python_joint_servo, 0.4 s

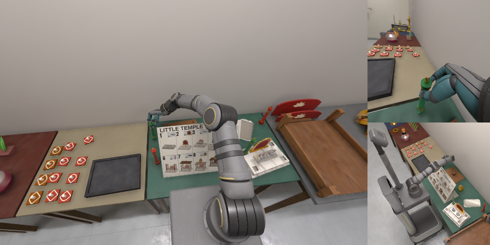R joints 4 64 29 66 30 48 -51, 535 270 140, -45 36 -82, 63 78 0, 5, tips 12 25 104, 14 49 106, 6 36 57. Torso joints 583. Base. Camera 16 150 789, 62 -7 -78, -12 -99 0
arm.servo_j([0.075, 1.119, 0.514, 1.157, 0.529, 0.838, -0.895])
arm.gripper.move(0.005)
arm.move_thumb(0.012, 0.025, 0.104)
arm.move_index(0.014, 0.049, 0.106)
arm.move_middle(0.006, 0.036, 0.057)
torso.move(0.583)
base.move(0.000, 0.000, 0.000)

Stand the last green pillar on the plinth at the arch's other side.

arm.servo_j([0.076, 1.107, 0.515, 1.161, 0.529, 0.845, -0.887])
arm.gripper.move(0.000)
arm.move_thumb(0.013, 0.037, 0.101)
arm.move_index(0.015, 0.037, 0.101)
arm.move_middle(0.006, 0.036, 0.054)
